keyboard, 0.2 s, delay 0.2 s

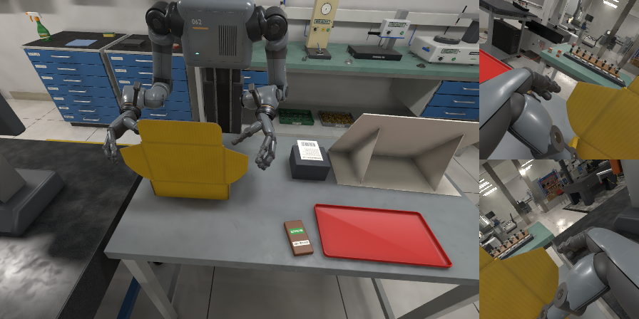R -305 421 520, 64 39 -66, -72 0 -70, 96, tips 17 -13 122, 29 104 124, 6 107 125, -18 107 122. L 36 425 516, -67 52 -53, -62 1 79, 96, tips 17 13 122, 29 -106 123, 6 -107 125, -18 -107 121. Base. Camera 584, 2 66 75, 100 -3 0

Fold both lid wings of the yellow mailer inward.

R> d13 s30 k2 e6 l2 L> a17 r1 s30 k2 q6 j2
